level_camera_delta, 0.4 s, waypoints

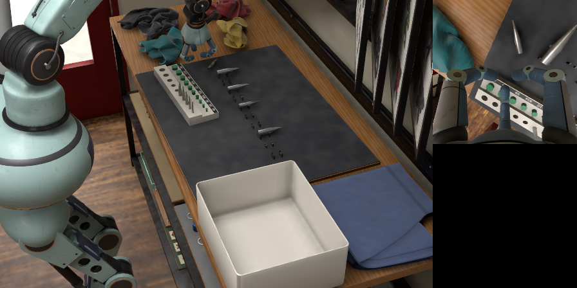R -102 1070 1827, -6 95 31, 31 31 -90, 27, tips 0 -21 132, 18 11 133, -18 11 133. Base. Camera 1151, -2 62 78, 100 3 0

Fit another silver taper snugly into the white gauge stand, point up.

R540536547464493492501t500501500i500500500m500500500 B500500500
